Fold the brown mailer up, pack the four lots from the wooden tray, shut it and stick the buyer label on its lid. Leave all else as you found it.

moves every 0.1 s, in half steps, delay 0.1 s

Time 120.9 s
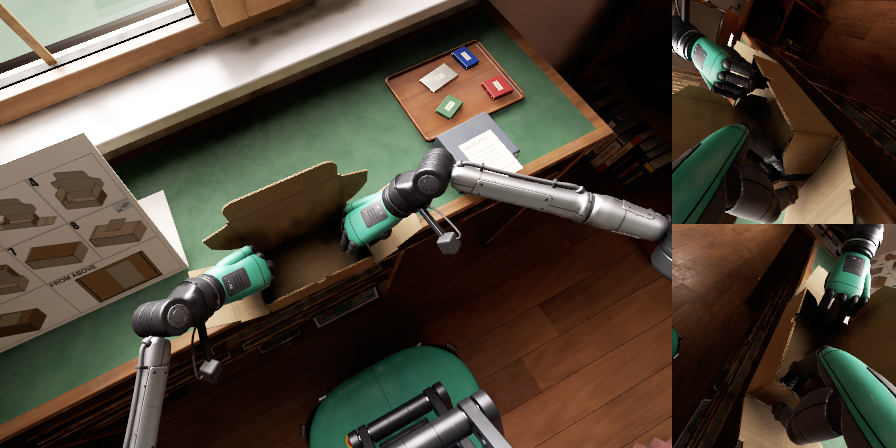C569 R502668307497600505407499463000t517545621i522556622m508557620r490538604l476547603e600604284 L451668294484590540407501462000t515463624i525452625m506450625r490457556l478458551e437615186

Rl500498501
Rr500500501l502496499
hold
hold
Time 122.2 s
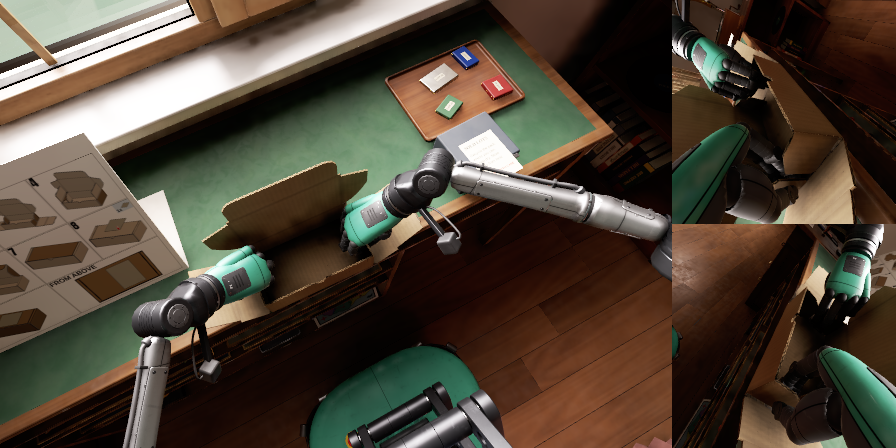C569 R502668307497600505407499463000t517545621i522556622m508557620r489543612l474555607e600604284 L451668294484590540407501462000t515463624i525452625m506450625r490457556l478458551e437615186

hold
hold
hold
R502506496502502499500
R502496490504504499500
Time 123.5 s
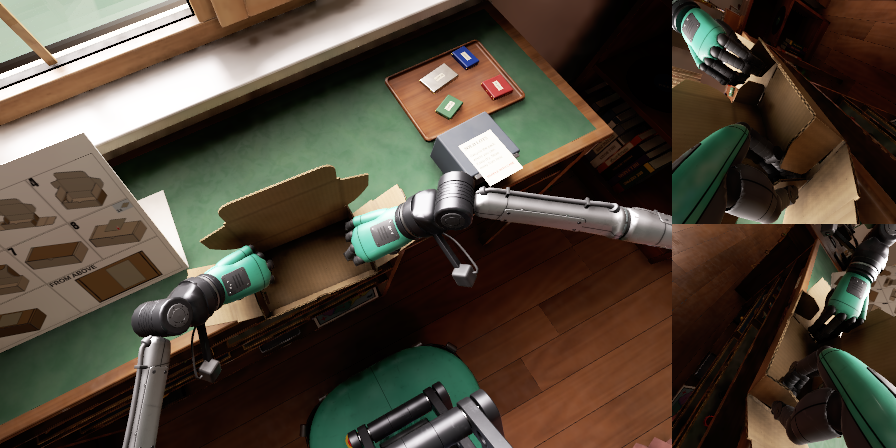C569 R504663302492597522406500465000t518545621i522556622m508557620r489542611l472557607e609602281 L451668294484590540407501462000t515463624i525452625m506450625r490457556l478458551e437615186

hold
hold
Rr502489490l499514502
hold
Rr501492491l500514501
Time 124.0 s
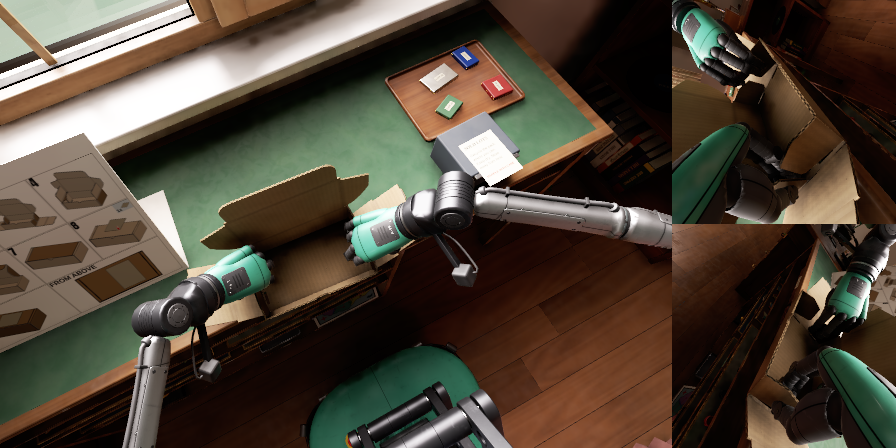C569 R504663302492597521406500465000t518545621i522556622m508557620r490536605l472565609e609602281 L451668294484590540407501462000t515463624i525452625m506450625r490457556l478458551e437615186

Rr500497494l501509500
Rr500499495
Rr500499495
Rr500499495
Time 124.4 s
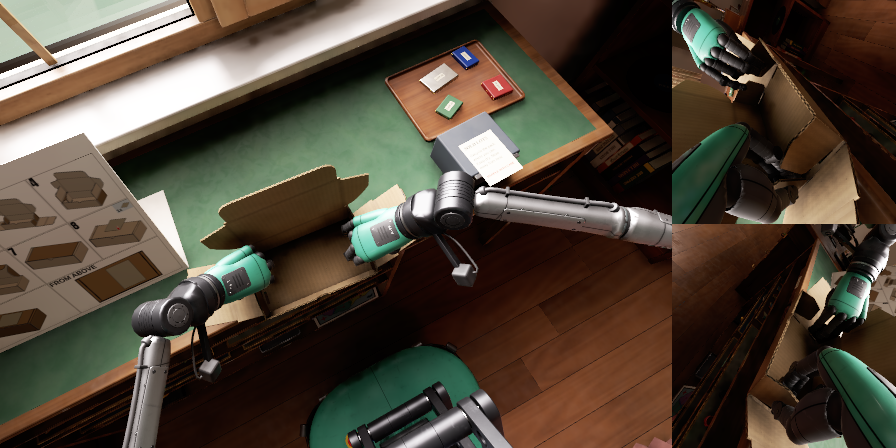C569 R504663302492597521406500465000t518545621i522556622m508557620r491531596l472576609e609602281 L451668294484590540407501462000t515463624i525452625m506450625r490457556l478458551e437615186

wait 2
R496504508493500498500 Lt504478491i495513494m499507496
R493510514486500496500
R490514519482500494500 Lt505478491i497512495
R491516518484500493500 Li503509497m500508496
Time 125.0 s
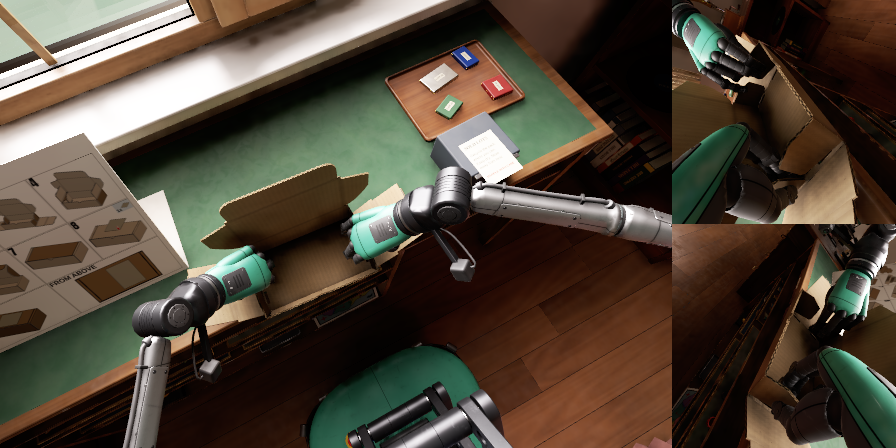C569 R504664303493598517407500464000t518545621i522556622m508557620r491530593l472576609e607603282 L451668294484590540407501462000t514463624i518451625m506450625r490457556l478458551e437615186

R492516515485502494500
R495518512488502495500 Lt504479492i500512495
R497520505492500496500 Li496514493m499507496
R498522501
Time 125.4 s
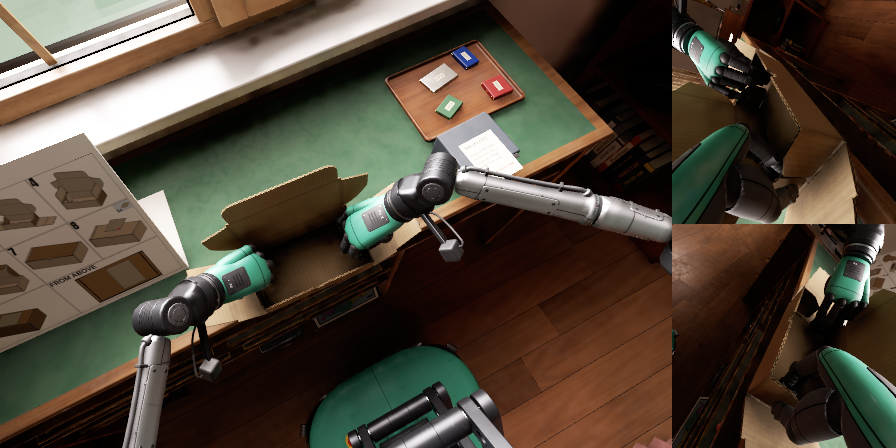C569 R502667306497600507406500465000t518545621i522556622m508557620r491530593l472576609e601604283 L451668294484590540407500462000t516463624i523450626m507450625r490457556l478458551e437615186

R501520502r500501496 Li500512495
R503520500r500503498 Li504509497m499509495
Rr500505499 Li502511496m499510494
Rr500505500 Li499513494
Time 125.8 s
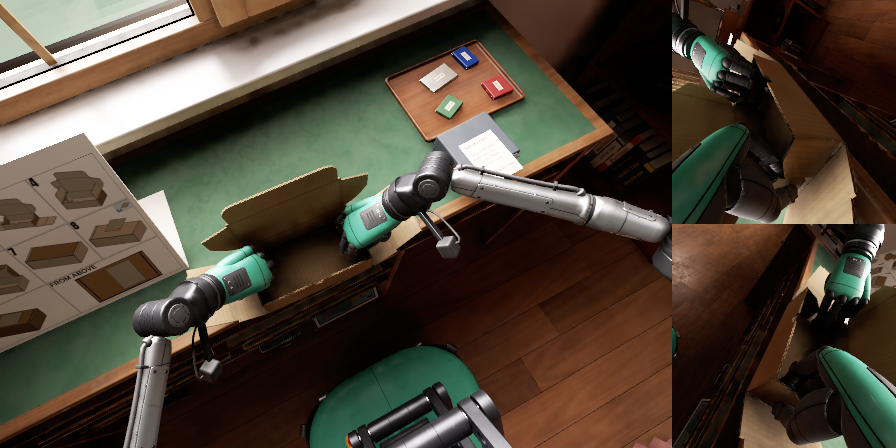C569 R502668306497600506407499464000t517545621i522556622m508557620r491529587l472576609e600604283 L451668294484590540407500462000t515462624i521450626m507450625r490457556l478458551e437615186

Rr500504499
Rr500502498
hold
Rr500496501
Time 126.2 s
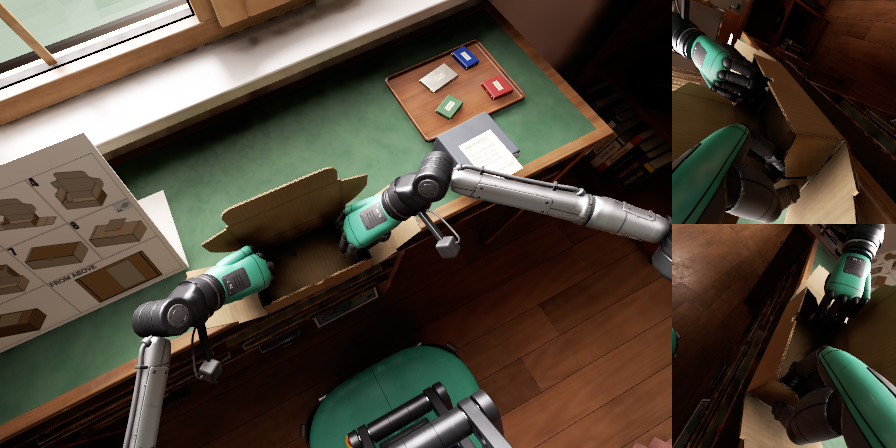C569 R502668306497600505407499464000t517545621i522556622m508557620r491534584l472576609e600604283 L451668294484590540407500462000t517464624i526452625m508451624r490457556l478458551e437615186

Rr499503508l499488500
Rr499506510l499489501
Rr499507510l499490500
Rr499508510l501491500
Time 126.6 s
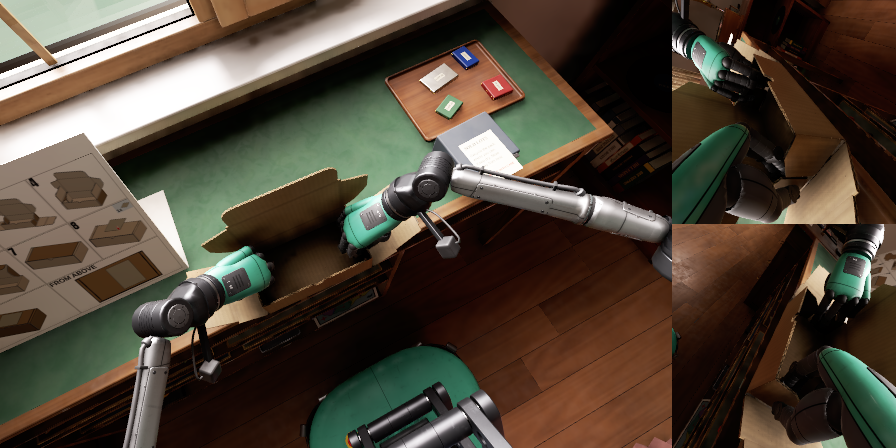C569 R502667306497600506407499464000t517545621i522556622m508557620r491534588l471566610e600604283 L451668294484590540407500462000t517464624i526452625m508451624r490457556l478458551e437615186

Rr499508510l502492499
Rr499508509l503491499
Rr498507509l503489498
hold
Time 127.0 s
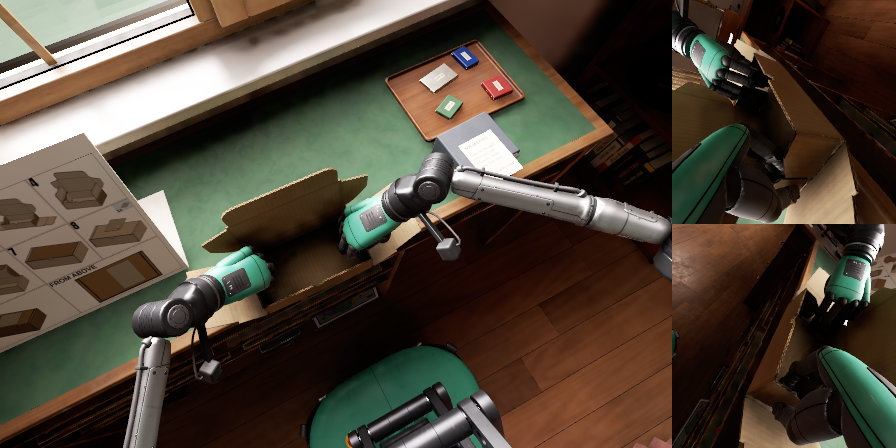C569 R501667306496600506407499464000t516544621i522556622m508557620r492537592l470562610e600604283 L451668294484590541407500462000t516464624i526452625m508451624r490457556l478458551e437615186

hold
Rr498500505
Rr498501505 Li493512495
Rr498503506
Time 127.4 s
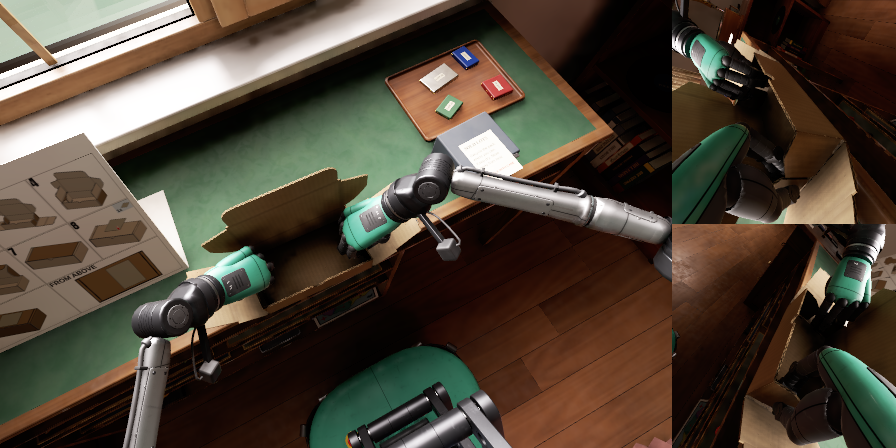C569 R501667306496600507407499463000t516545621i522556622m508557620r493535593l470560611e600604283 L451668294484590540407500462000t516464624i526452625m508451624r490457556l478458551e437615186

Rr497508510
Lt503483494i500509496m498507496
Rr497509510 Lt501494498i501503499m499502499
Lt501500500i501499500m500499500
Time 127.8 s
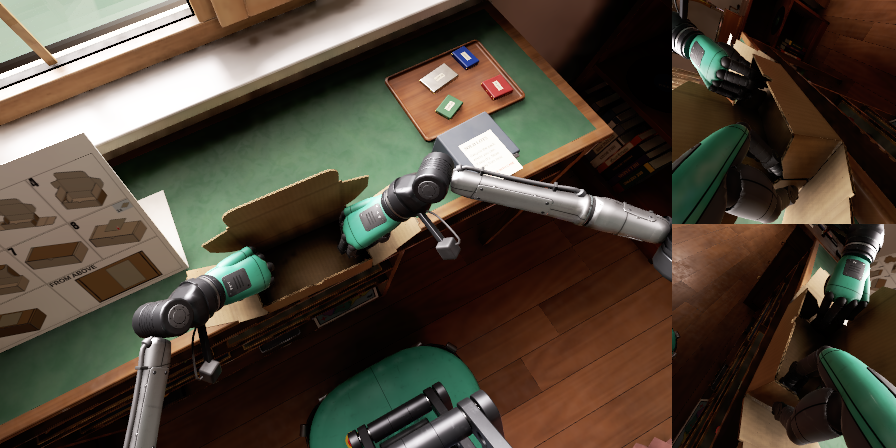C569 R501667306496600506407499464000t517544621i522556622m508557620r491532594l471559610e600604283 L451669293484590540407500462000t515464624i521451625m508451625r490457556l478458551e437615186

Lt500501500i500498500m500499500
Lt501501500i500498500m501498500
Lt501501499i500497500m501497499
Lt501505500i500492501m501493500r500501501l500501501
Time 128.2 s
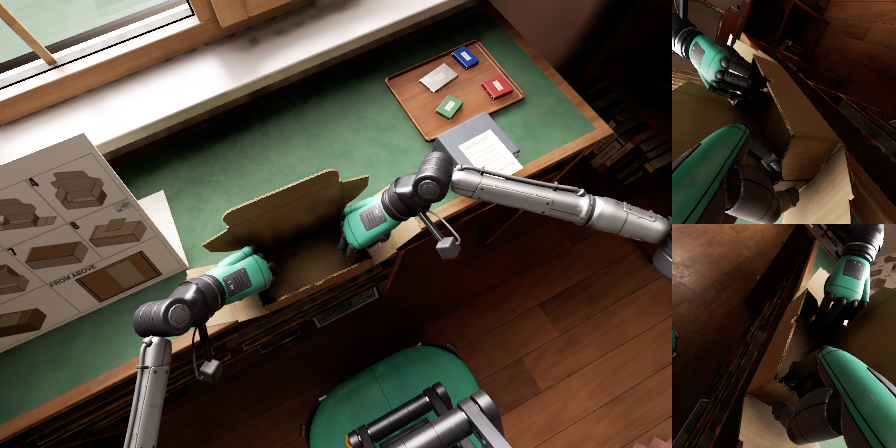C569 R501667306496600506407499464000t517545621i522556622m508557620r487533595l471559610e600604283 L451669294484590540407500462002t514466624i522450625m508449625r490457556l478458551e437615186

Lt501511500i501486501m501487500r500500503l500500503
Lt501518500i501485501m500485501r500501504l500501503
Lt501523499i501484500m498484500l501502506
Lt501521499i501488499m498489500r500503504
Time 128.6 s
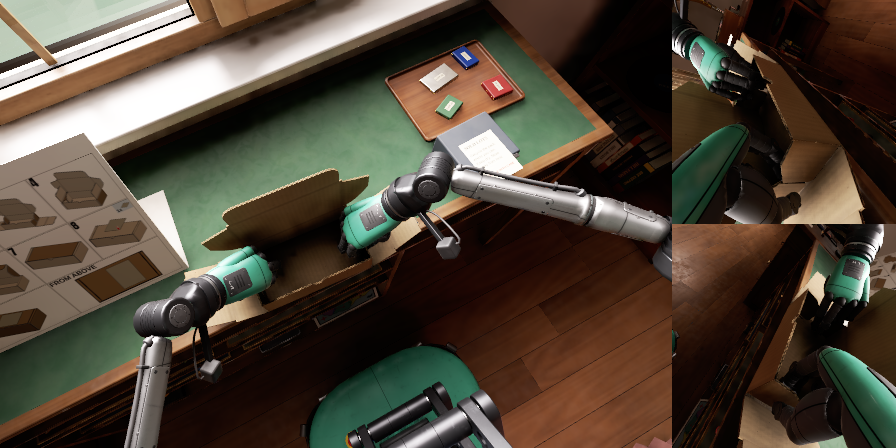C569 R501667306496600506407499464000t517545621i522556622m508557620r487533595l471559610e600604283 L451669294484590540407501463023t515475624i522437626m509436625r490458559l478459554e437615186

Lt501515499m498494500r500502504l500500503
Ll500500502
Lt501502500r500500502
L498494501t501498500r500500502
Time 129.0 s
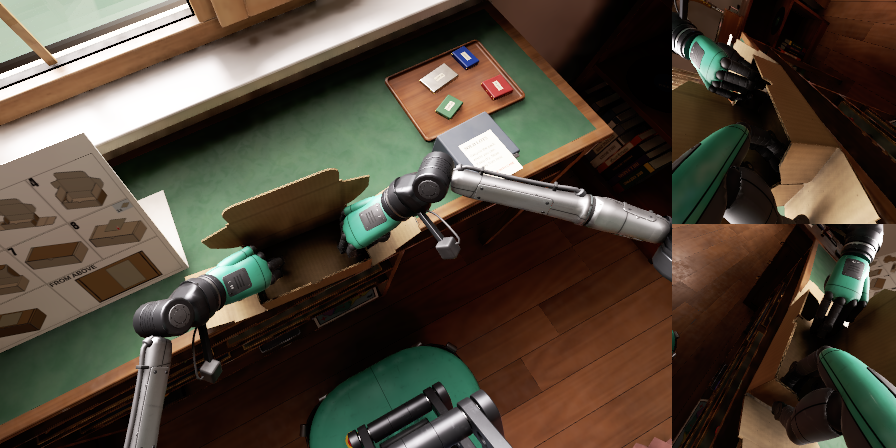C569 R501667306496600506407499464000t517545621i522556622m508557620r487533595l471559610e600604283 L451669293484590540407500462055t515495623i523425625m507425625r490460564l478461558e437615186

L499460496497500500500t501496501
L500424487495500497500t500494501
L495412478487498487500t499492501l501500500
L492424472478496480500t499492500
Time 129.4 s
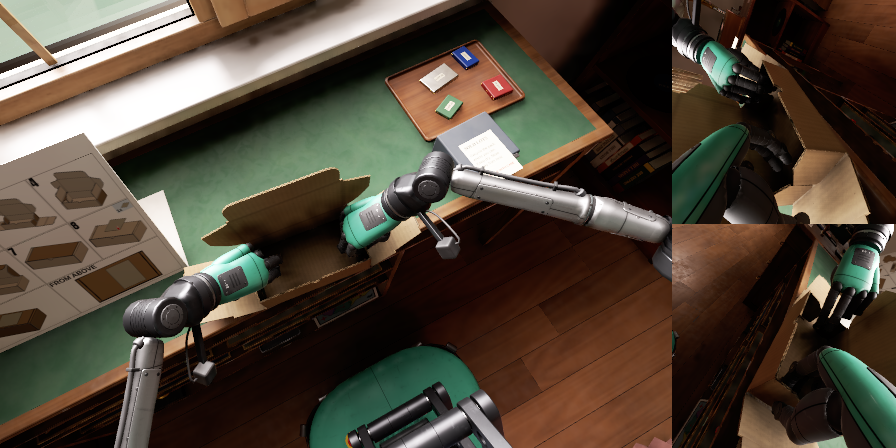C569 R501667306496600506407499464000t517545621i522556622m508557620r487533595l471559610e600604283 L451659291485591538407501462051t516491624i523425625m507425625r490460566l478461559e433612184

L491434471473494473500t500493500
L488438471470494470500t500495500
L471448475476494468500
L449460477483494464500
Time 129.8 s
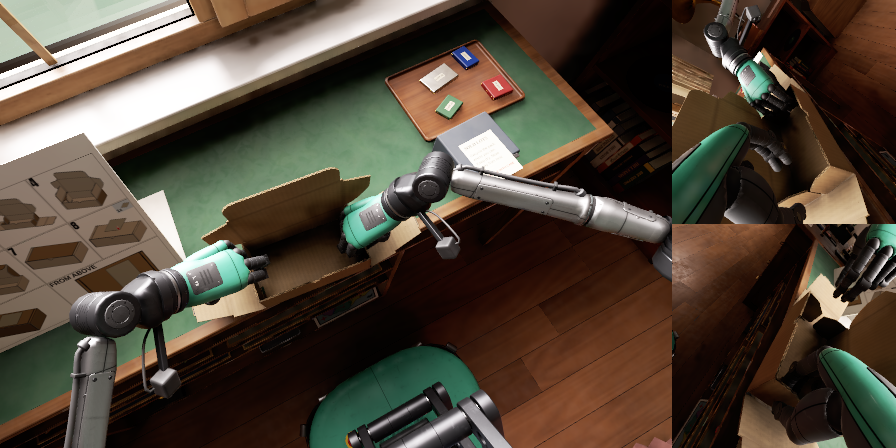C569 R501667306496600506407499464000t517545621i522556622m508557620r487533595l471559610e600604283 L450647285499597523409509459043t515483624i523425625m507425625r490460566l479461559e430608185

L437472477488492461500
L434478477492490462500
L430494473502488465500
L428512467511484470500
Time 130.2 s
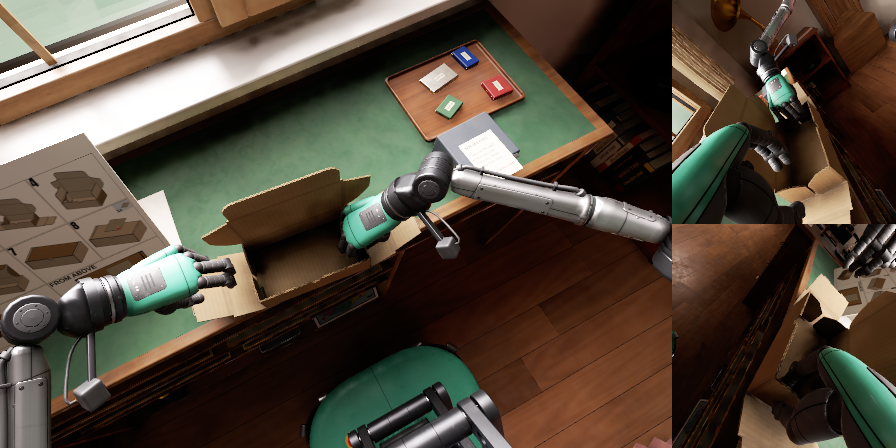C569 R501667306496600506407499464000t517545621i522556622m508557620r487533595l471559610e600604283 L440640280522596516416527452042t515482624i523425625m507425625r490460566l479461559e428606185

L425530464515484472500
L426544465518484475500
L431560467515486477500
L436570470513488481500
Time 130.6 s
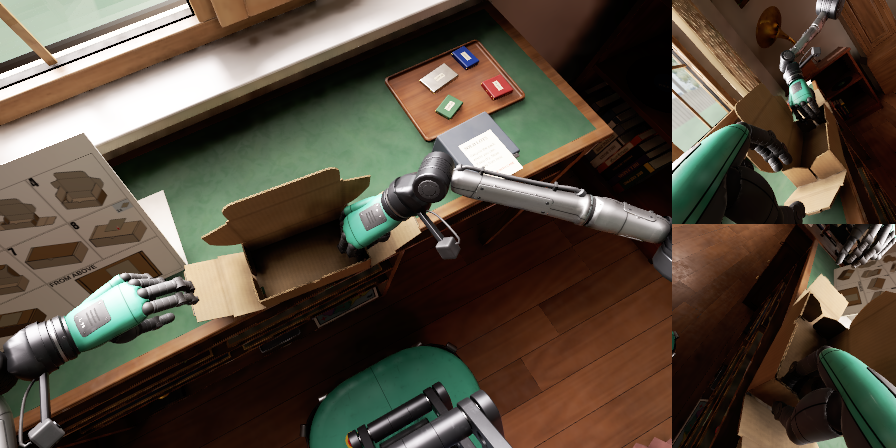C569 R501667306496600506407499464000t517545621i522556622m508557620r487534595l471559610e600604283 L425646272540586530431550448042t515482624i523425625m507425625r490460566l479461559e430609179

L459550482508492488500
hold
hold
hold
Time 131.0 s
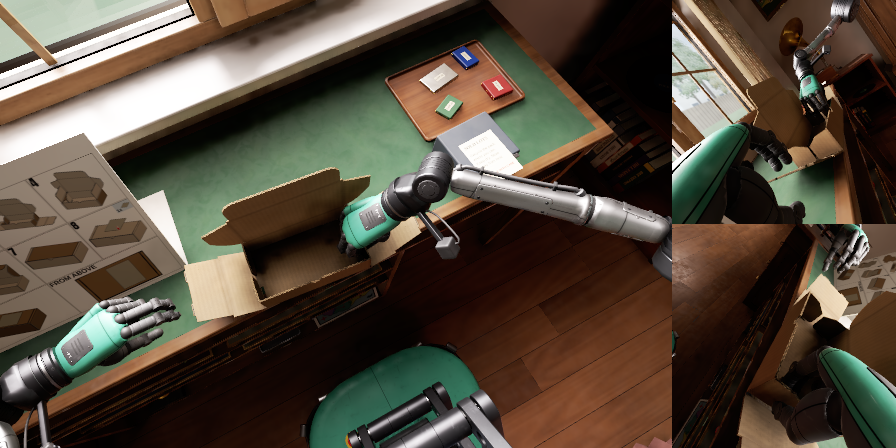C569 R501667306496600506407499464000t517545621i522556622m508557620r487534595l471559610e600604283 L418654269545581537438558447042t515482624i523425625m507425625r490460566l479461559e431610182

hold
Rr501497492l502500499
Rr501494489l502503499
Rr502494489l501505499
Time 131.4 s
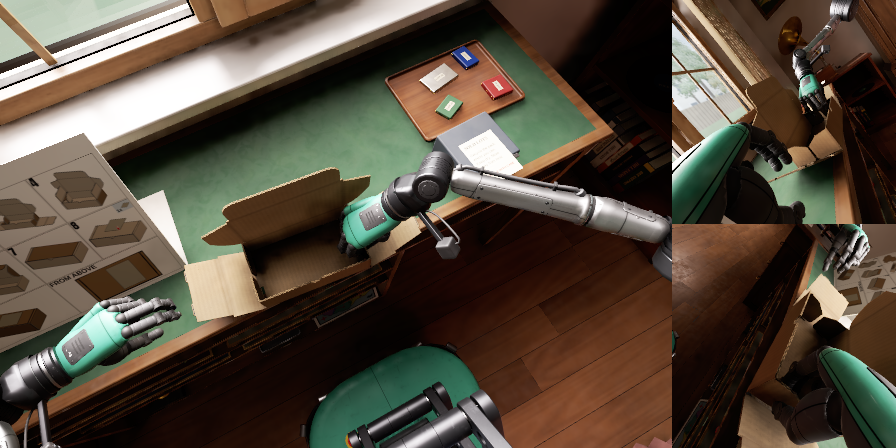C569 R501667306496600506407499464000t517545621i522556622m508557620r488533593l471559610e600604283 L418653269545582536437557447042t515482624i523425625m507425625r490460566l479461559e431610182

Rr503496490l501502499
Rr503500496l500498500
Rr503503503
hold
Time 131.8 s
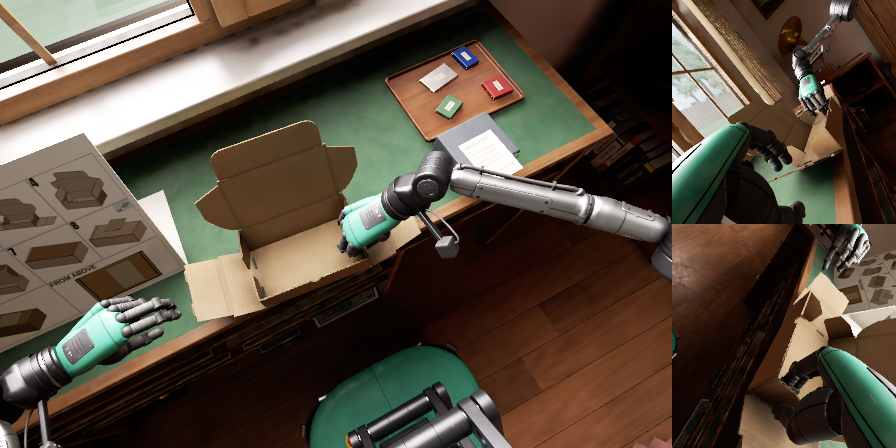C569 R501668307497600505407499465000t517545621i522556622m508557620r491527579l473562609e600604283 L418653269545582536437557447042t515482624i523425625m507425625r490460566l479461559e431610182

hold
hold
Rr499496489l500510500
hold
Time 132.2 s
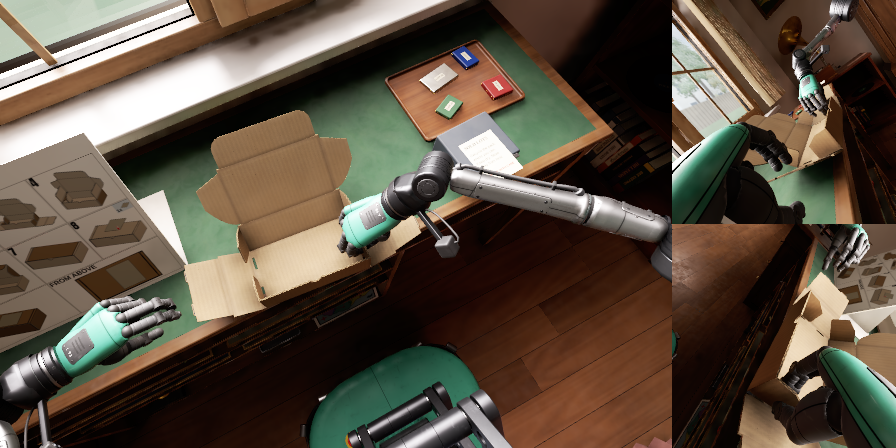C569 R501668307497600505406499465000t517545621i522556622m508557620r493530583l473561609e600604283 L418653269545582536437557447042t515482624i523425625m507425625r490460566l479461559e431610182

Rr499498491l500510500
Rr499501495l499506500
Rr500502496
Rr500502496
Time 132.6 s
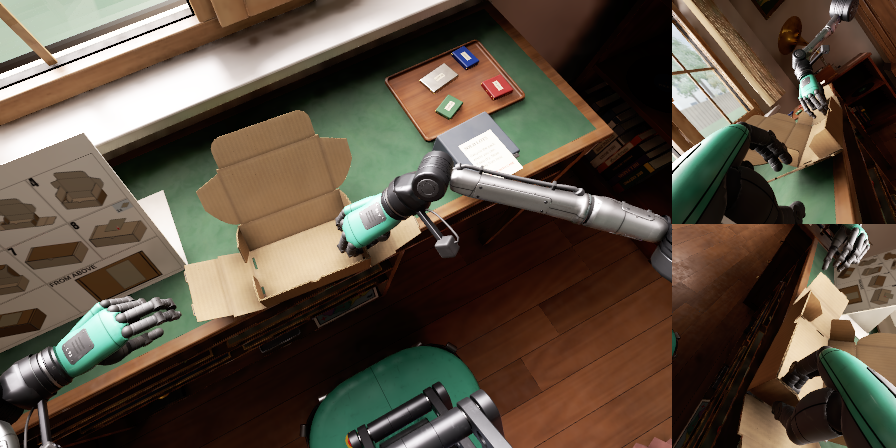C569 R501668307497600505406499465000t517545621i522556622m508557620r491528570l472573609e600604283 L418653269545582536437557447042t515482624i523425625m507425625r490460566l479461559e431610182

Rr500503496
hold
hold
R506512498502504499500 L504484515492504512500
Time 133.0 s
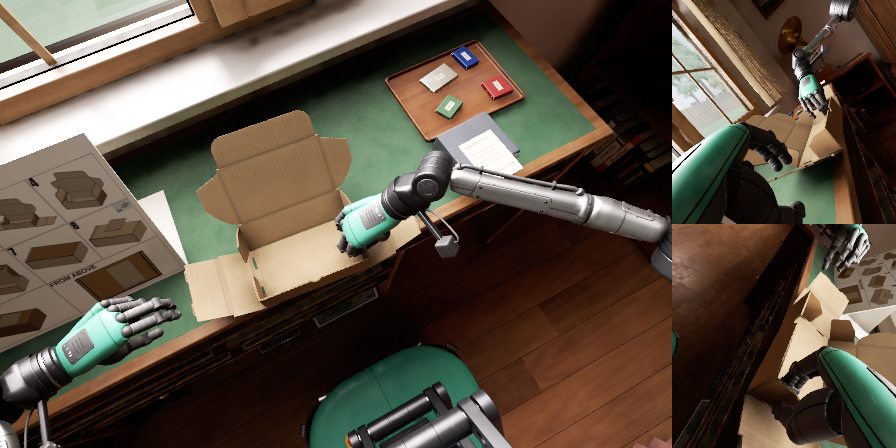C569 R501668307497600505406499465000t517545621i522556622m508557620r491530566l472574609e600604283 L418653269545582536437557447042t515482624i523425625m507425625r490460566l479461559e431610182

R506510498502506499500e508496501 L509468529484510524500
R506506498502508499500 L512456539477512532500
R505504496504508499500 L514458538476512531500
R503502495510506502500 L519460541479512531500
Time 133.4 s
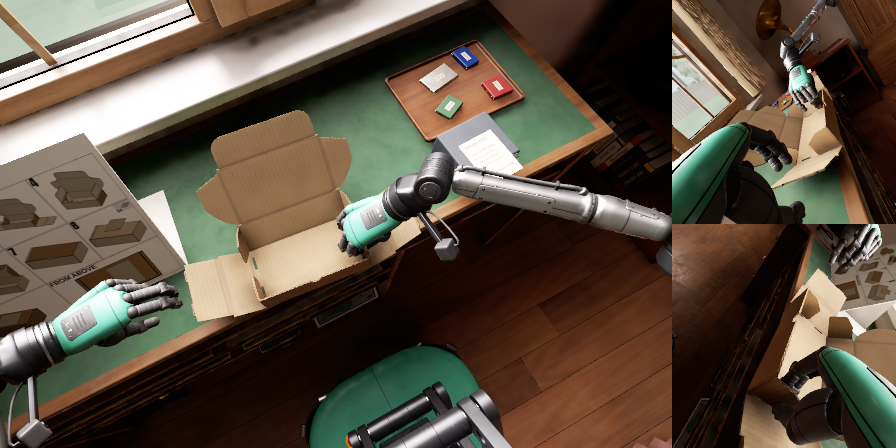C569 R502667307497600506405499469000t517545621i522556622m508557620r491531566l472574609e601604284 L419648274533592523426540446042t515482624i523425625m507425625r490460566l479461559e428607183

R503504495517504504500 L526464546479512531500
R503506495519502505500 L544472559480514532500
R503508495519500505500 L563484572482514531500
R503512497513500503500 L577502579486516524500
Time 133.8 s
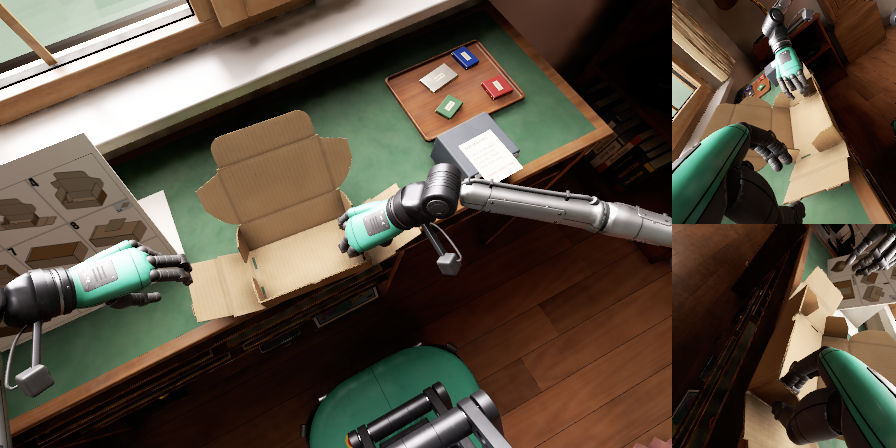C569 R502667306495599516404499471000t517545621i522556622m508557620r491531566l472574609e604604282 L425642284513599507415515449042t515482624i523425625m507425625r490460566l479461559e425602192

R502516499 L578518581491518518500
R502518499 L578532578496520514500
R503518497 L573534572499520511500
L549524545
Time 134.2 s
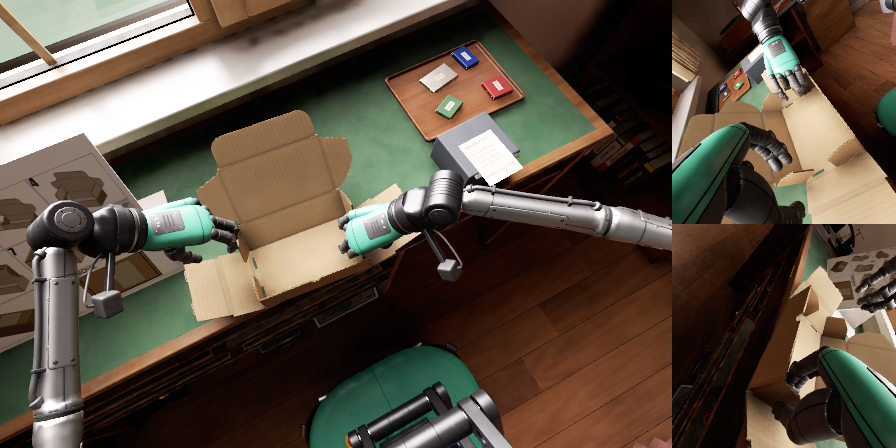C569 R502668306493598520404499471000t517545621i522556622m508557620r491531566l472574609e606604282 L442647301501600500408501462042t515482624i523425625m507425625r490460566l479461559e433600214

R503516497502500499500
L500502503
hold
hold
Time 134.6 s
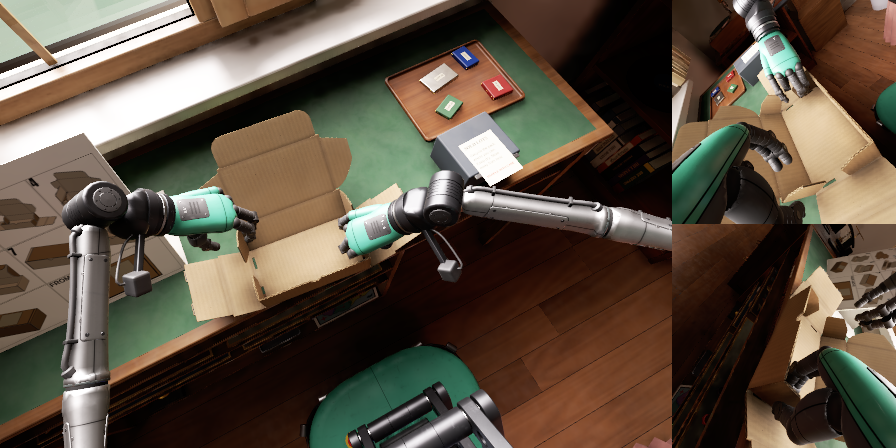C569 R502668306493598520404499471000t517545621i522556622m508557620r491531566l472574609e606604282 L445648303500600500407500463042t515482624i523425625m507425625r490460566l479461559e435600217

L500528500t500496500i500504500m500504500
L504554499
L506572498i500504500m500504500
L506564500t500497500i500504500m500504500
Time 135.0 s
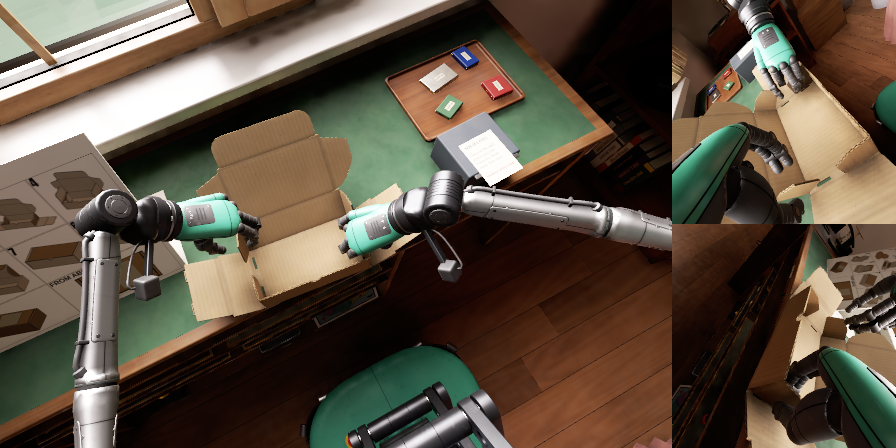C569 R502668306493598520404499471000t517545621i522556622m508557620r491531566l472574609e606604282 L445655303500600500407500463035t515478624i523428625m507428625r490460566l479461559e436602216

L506544500t500497500i500504500m500504500
Lt500497500i500504500m500504500
Lt500497500i500504500m500504500
L500498503t500497500i500504500m500504500
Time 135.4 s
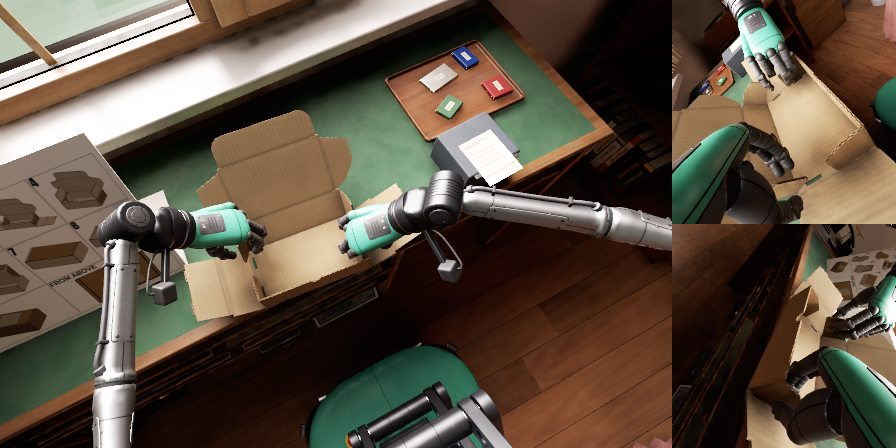C569 R502668306493598520404499471000t517545621i522556622m508557620r491531566l472574609e606604282 L446662303500600500407500463027t515475624i523433625m507433625r490460566l479461559e439604217

L500500503t500497500i500504500m500504500
L503500503t499496500i500504500m500504500
Li500504500m500504500
Lt500496500i500504500m500504500
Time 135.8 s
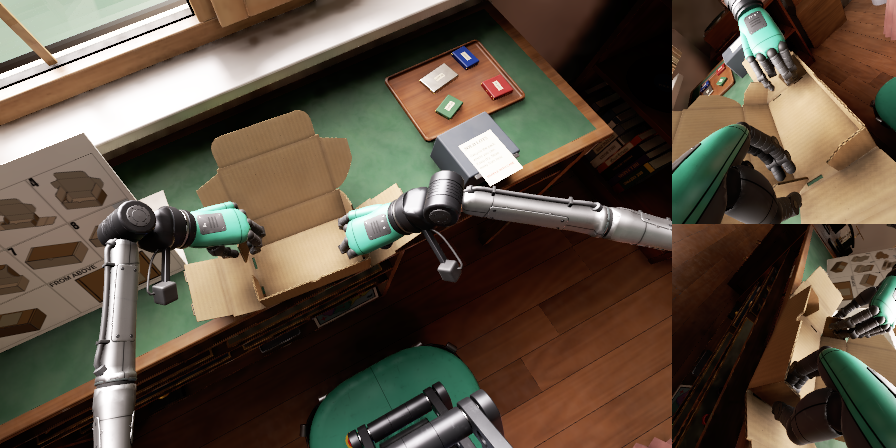C569 R502668306493598520404499471000t517545621i522556622m508557620r491531566l472574609e606604282 L446662303500600501407500463018t515471624i523438625m507439625r490460566l479461559e439603217

Lt500496500i500504500m500505500
L501502502501502502500t500496500i500504500m500505500
L505504493511508504500t500496500i500504500m500505500
L509506482522512508500t500496500i500504500m500505500
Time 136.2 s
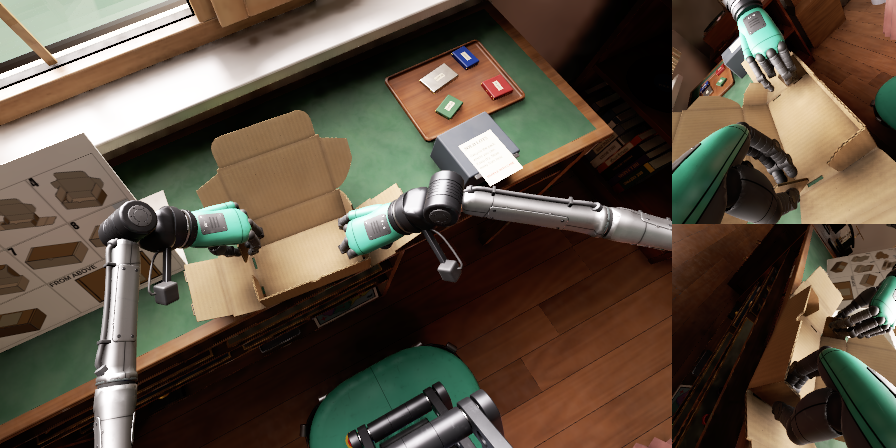C569 R502668306493598520404499471000t517545621i522556622m508557620r491531566l472574609e606604282 L447662303499600501407500464007t515467624i523443625m507445625r490460566l479461559e439604217

L511510475528514508500t500496500i500505500m500504500e480524436
L511512475529516507500t500496500i500505500
L510514478529512507500t500497499i500501499
L509516479529508507500t502489496i499504498m499505497r500499498l500500498
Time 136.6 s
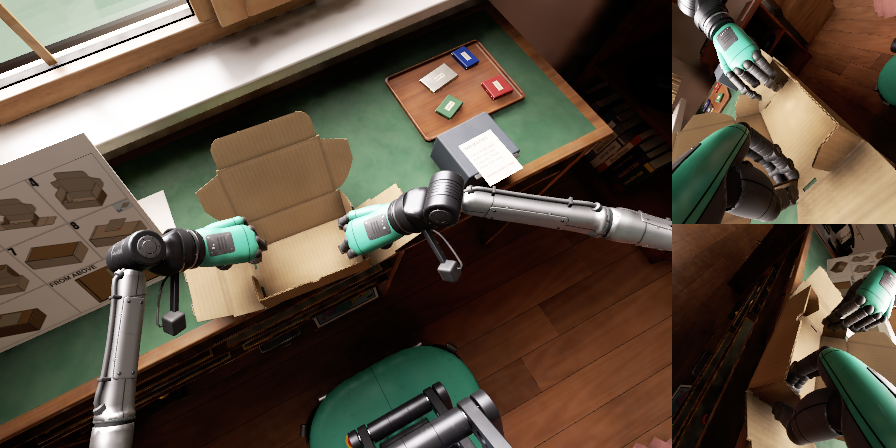C569 R502668306493598520404499471000t517545621i522556622m508557620r491531566l472574609e606604282 L449663299495598521404500474001t515464625i524448626m507449625r490460566l479461559e436608206

L509518479529504507500t503481492i498507496m499508495r500500497
L507522481526502507500t503480492i497509496m499508495r500500497l501500497
L504522483519500505500i497510496m499508496r500500497
L505522488510500502500r500500497l501499498
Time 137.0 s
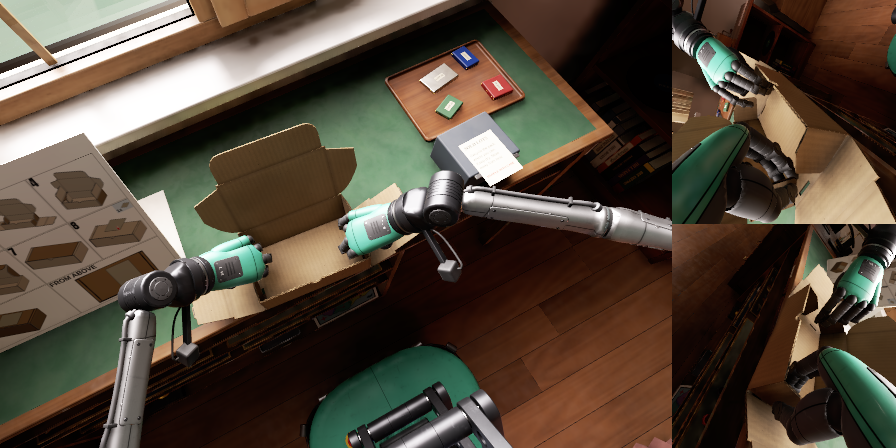C569 R502668306493598520404499471000t517545621i522556622m508557620r491531566l472574609e606604282 L450667296490591541403500476000t515461623i523447625m506450624r490460562l479461556e435612192

L502516493r500500497l500500498
Lr500500497l500500498
hold
Lr500499498l500499498
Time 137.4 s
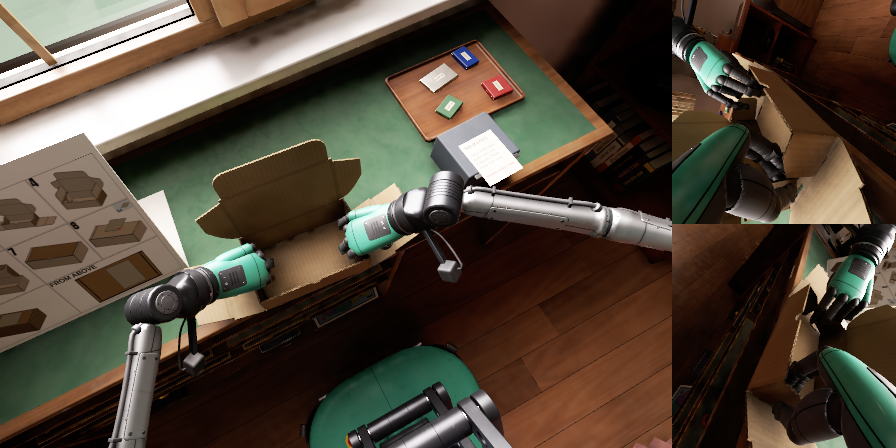C569 R502668306493598520404499471000t517545621i522556622m508557620r491531566l472574609e605604282 L451668295489590543403500476000t515461623i523447625m506450624r490460559l479460554e436613190

hold
Lt504473488i497515493m499512494l500499498
Lt504470485i497517492m499513493r500499499
L500508500t505469484i498518491m499514492l500499499
L500510500500500500500r500499499
L500512500503500500500t505470485i499518491r499499499
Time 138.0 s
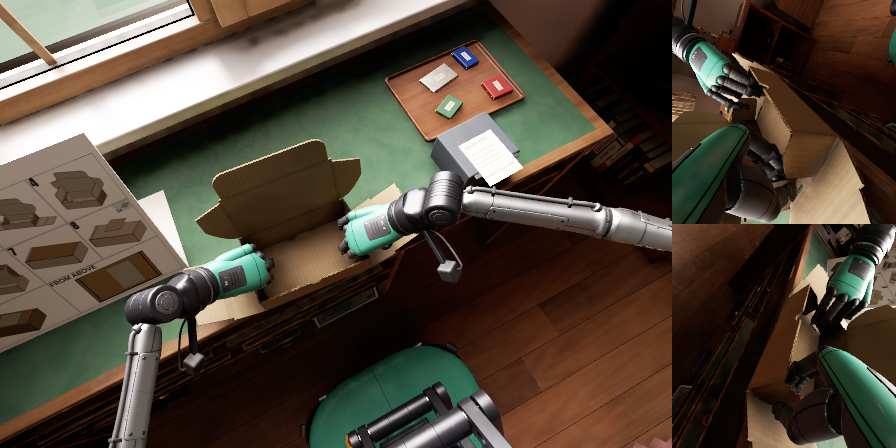C569 R502668306493598520404499471000t517545621i522556622m508557620r491531566l472574609e605604282 L451668295489590543403500476000t514461623i520447625m505450624r490459557l478459551e436613190

L502514499504500502500r499499499
L502514499
L502514499501500502500
L502514499501500502500
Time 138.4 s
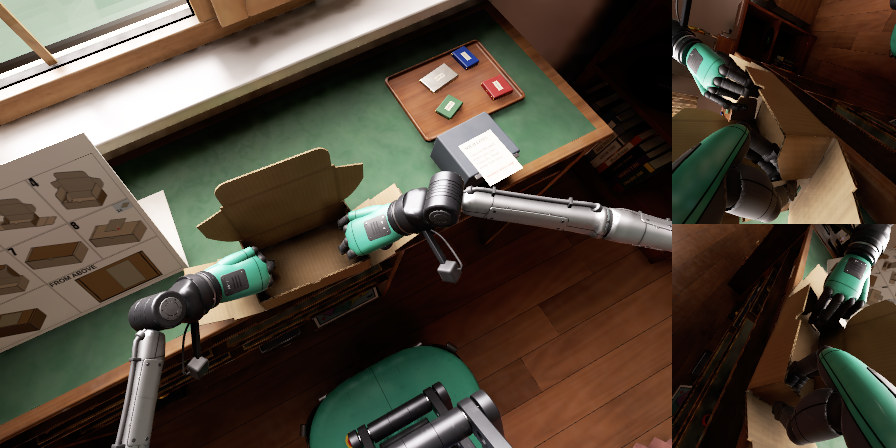C569 R502668306493598520404499471000t517545621i522556622m508557620r491531566l472574609e605604282 L451669295488588546403500476000t515461623i522447625m505451624r490458556l478458551e436614188

hold
hold
hold
R504512499499498498500
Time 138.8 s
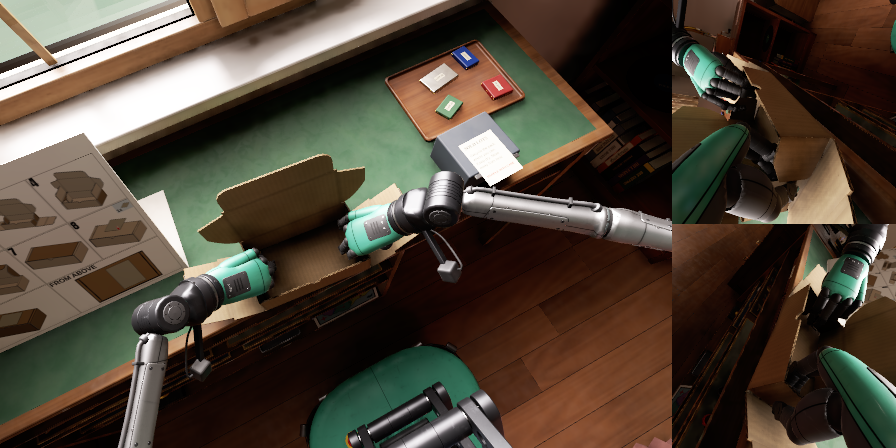C569 R502668306493598520404499471000t517545621i522556622m508557620r491531566l472574609e605604282 L451670294487587547403499476000t515461623i522447625m505451624r490458556l478458551e436614187

R503508497497498497500 Lt503470484m499513493r500499500
R502506499493498495500
R502506499489498493500
R501506502484498493500
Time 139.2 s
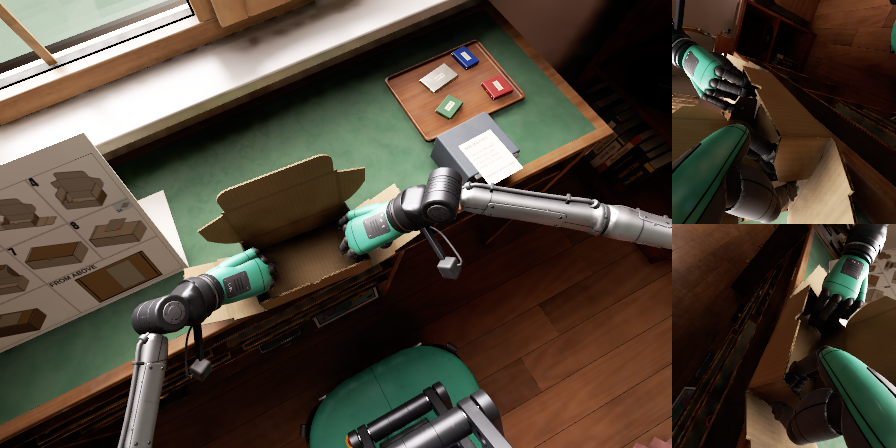C569 R502667306494598517405500469000t517545621i522556622m508557620r491531566l472574609e605604282 L451670295487587547403499476000t515461623i522447625m507451624r490457556l478458551e436614187

R500506503479500494500
R500506503476500494500
R500508503478500492500
R500508503479500491500
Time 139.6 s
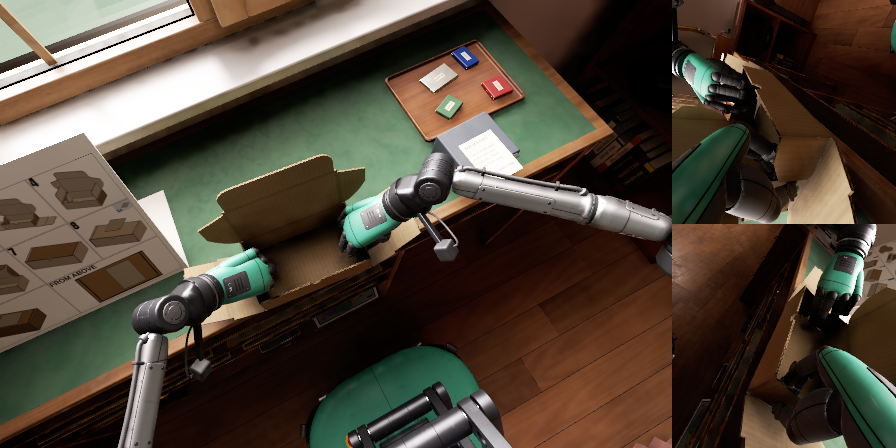C569 R502667306498600502405499469000t517545621i522556622m508557620r491531566l472574609e601604284 L451670295487587547403499476000t515461623i522448625m507451624r490457556l478458551e436614187

R500510503484500493500
R501512502488500495500
R503512500492500496500
R502514499492502496500
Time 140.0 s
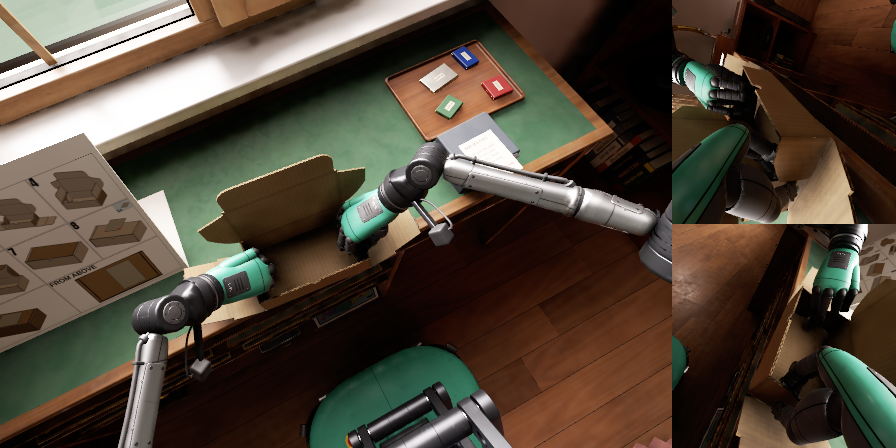C569 R502668306502600492405499469000t517545621i522556622m508557619r491531566l472574609e596604285 L451670294487587547403499476000t515461623i522448625m507451624r490457556l478458551e436614187

R502516499
R502516499495500497500r499503497
hold
Rr499503498
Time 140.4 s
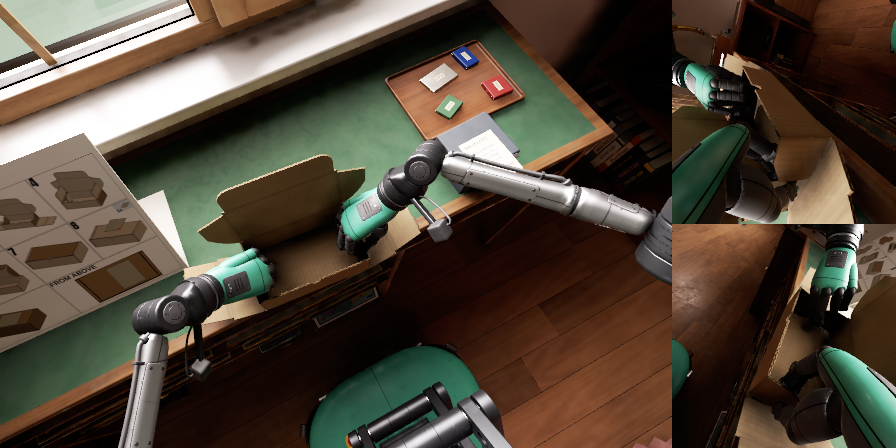C569 R501668306502599489405499469000t517545621i522556622m508557619r491532563l472574609e595604285 L451670294487587547403499476000t515461623i522448625m507451624r490457556l478458551e436614187

Rr499503498
Rr500503497
Rr500501509l499488500
Rr500500509l499489500
Rr500501508l499490500
Rr500502510l501492500
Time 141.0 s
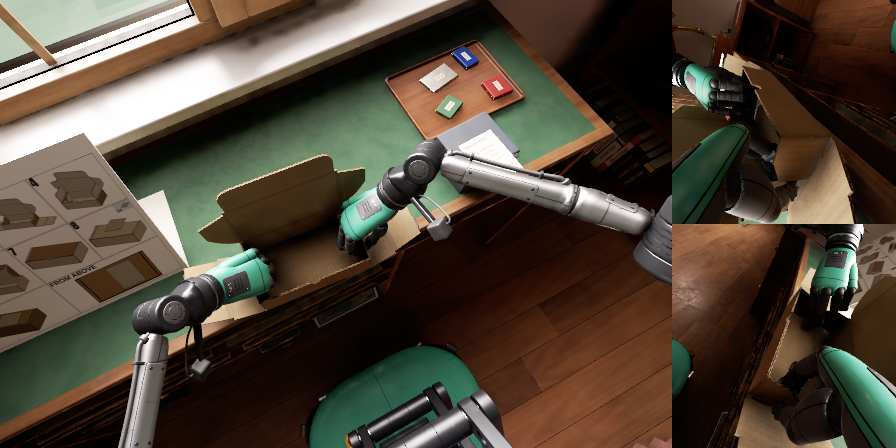C569 R501668306502599489405499469000t517545621i522556622m508557619r490535566l471565610e595604285 L451670294487587547403499476000t515461623i522448625m507451624r490457556l478458551e436614187

hold
R503516500r500503510
Rr500503510l501499499
hold
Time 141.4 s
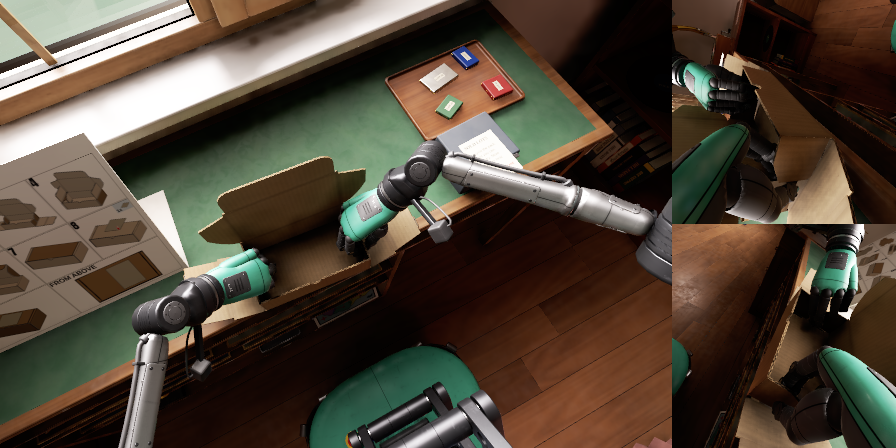C569 R501667306502600490405499469000t517545621i522556622m508557619r491535570l472558610e596604285 L451670294487587548403499476000t515461623i522448625m507451624r490457556l478458551e436614187

hold
Lt502470485
hold
hold
Lt500484494i499509496m498506497
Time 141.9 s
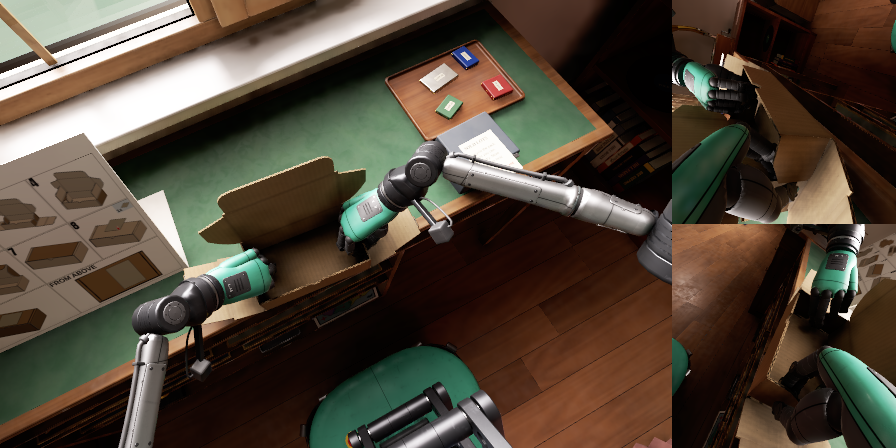C569 R501667306501600491405498468000t517545621i522556622m508557619r491535572l472558609e596604285 L451670294487587548403499476000t515461623i522448625m507451624r490457556l478458551e436614187

L501508502t500499500i500500501m500501500
Lt500501500i500499500m501499500
L501502502t500501500i500498500m501498500
L499466498t500500499i500496500m500497500
L496426495496500498500t500501499i500496500m500497500
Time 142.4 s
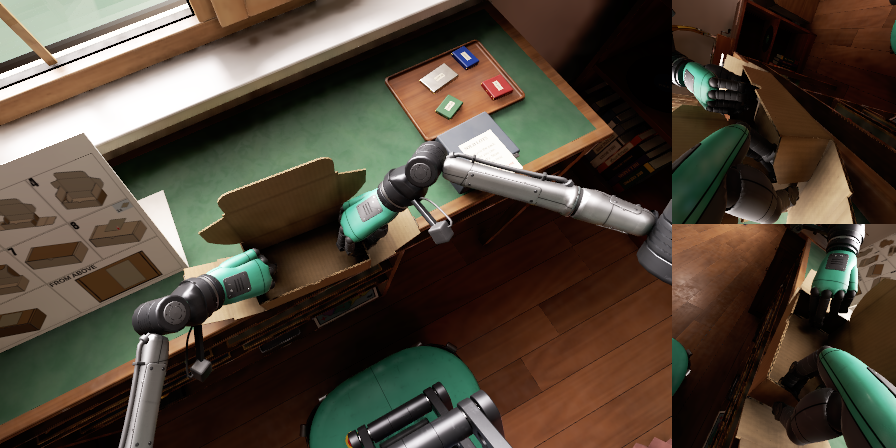C569 R501667306501600491405498468000t517545621i522556622m508557619r491535573l472559609e596604285 L451670294487587547403499476001t515465624i522448625m508449624r490457556l478458551e436614187

L491414489487494490500t500507500i500490500m501488500r500502503l501502502
L492432484477490482500t500513501i501485501m500484501r500503504l501503503
L490444482471486478500t500516501i501483501m500483501r500502507l500501505
L487448482469486479500t500511501i501489500m499487501l500500503
